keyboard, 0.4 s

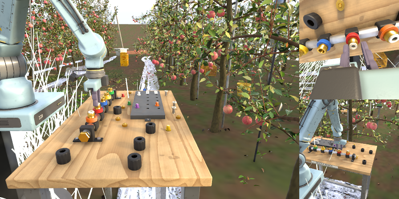R -197 217 685, 0 100 0, 0 0 -100, 27. Camera 1155, 0 30 95, 100 0 0

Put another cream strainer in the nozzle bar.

> d13 r18 w7 z3
